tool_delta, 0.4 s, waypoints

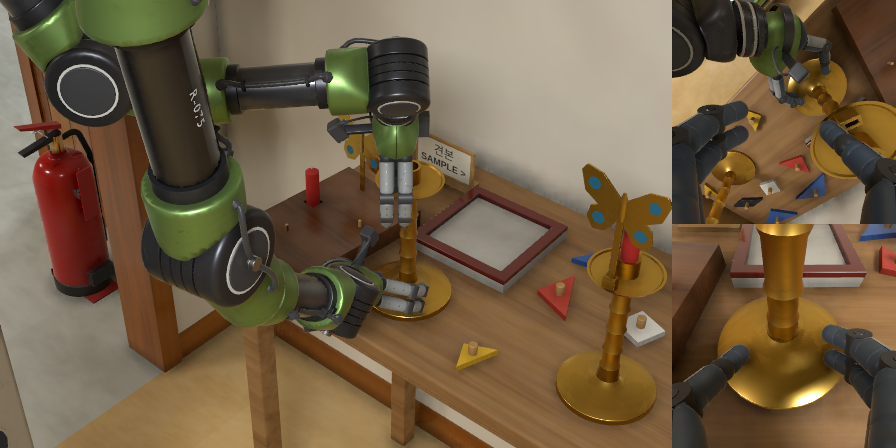R 66 1033 1217, 58 55 60, 76 -9 -64, 61, tips 0 -38 145, 12 40 147, -12 41 146. L 61 839 1162, 1 100 0, 2 0 100, 59, tips 0 39 145, 12 -38 146, -12 -38 146. Base. Camera 1823, -1 60 80, 100 2 0

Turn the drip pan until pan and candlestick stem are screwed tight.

R494500503500499500501t500498501i500500500m500498501 L498574502500501474499i500500500m500500500 B500500500
